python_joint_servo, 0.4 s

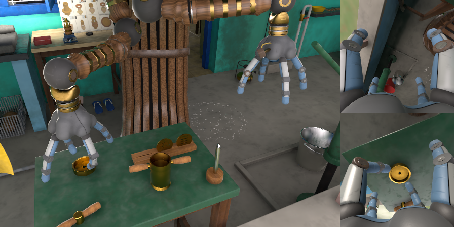R joints -56 26 76 90 -25 -96 -68, 624 -226 41, 0 0 -100, 68 73 0, 69, tips 0 -38 170, 116 0 177, -1 51 178, -116 0 177. L joints -51 53 113 130 -41 -94 7, 447 419 183, 12 6 -99, 1 -100 -6, 195, tips 0 110 179, 110 0 179, 0 -110 179, -110 0 179. Torso joints 498. Base. Camera 1266 27 609, -84 4 -54, 4 100 1
right.servo_j([-0.985, 0.450, 1.326, 1.578, -0.433, -1.677, -1.187])
right.gripper.move(0.069)
right.move_thumb(0.000, -0.038, 0.170)
right.move_index(0.116, 0.000, 0.177)
right.move_middle(-0.001, 0.051, 0.178)
right.move_ring(-0.116, 0.000, 0.177)
left.servo_j([-0.884, 0.932, 1.974, 2.261, -0.719, -1.632, 0.126])
left.gripper.move(0.195)
left.move_thumb(0.000, 0.110, 0.179)
left.move_index(0.110, 0.000, 0.179)
left.move_middle(0.000, -0.110, 0.179)
left.move_ring(-0.110, 0.000, 0.179)
torso.move(0.498)
base.move(0.000, 0.000, 0.000)

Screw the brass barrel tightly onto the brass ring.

right.servo_j([-0.983, 0.487, 1.311, 1.672, -0.480, -1.777, -1.224])
right.gripper.move(0.062)
right.move_thumb(0.000, -0.040, 0.172)
right.move_index(0.136, 0.000, 0.165)
right.move_middle(0.000, 0.042, 0.173)
right.move_ring(-0.140, 0.000, 0.162)
left.servo_j([-0.885, 0.932, 1.975, 2.263, -0.718, -1.632, 0.125])
